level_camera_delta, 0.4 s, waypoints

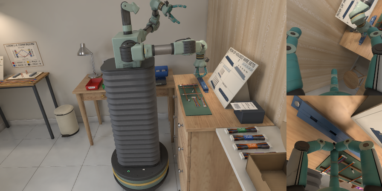R 389 592 1431, 0 100 -2, 10 -2 -100, 5, tips 0 -10 133, 10 6 133, -9 6 133. L 267 159 1647, 75 49 -44, -61 25 -76, 142, tips 0 82 147, 71 -41 147, -71 -41 147. Base. Camera 1588, -4 45 89, 100 9 0

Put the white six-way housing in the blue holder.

R508499535500413500495t500503498i496497497m504496496 L500500500 B500500500
